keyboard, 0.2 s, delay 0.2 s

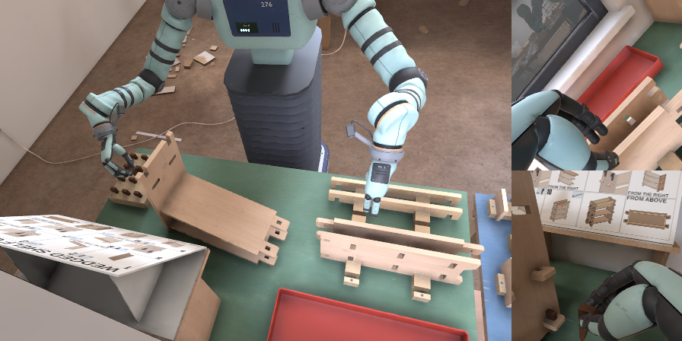R -469 723 558, 60 74 -29, -32 -11 -94, 4, tips 13 32 104, 18 49 105, 3 48 105. L 152 688 377, 0 100 0, 27 0 96, 20, tips 12 -23 104, 18 -56 106, 4 -56 105. Base. Camera 1692, -12 81 58, 99 15 0

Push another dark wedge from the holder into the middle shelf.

R> d32 r15 s32 k3 e2 j3 x4 thumb 0 2 -1
